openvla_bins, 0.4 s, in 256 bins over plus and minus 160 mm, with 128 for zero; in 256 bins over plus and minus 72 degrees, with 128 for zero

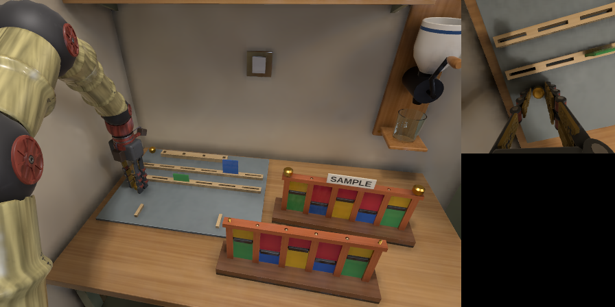R -325 105 980, 2 82 57, 92 20 -33, 32. Base. Camera 1490, -2 -82 -57

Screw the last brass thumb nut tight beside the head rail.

128 129 128 128 128 128 33 128 128 128
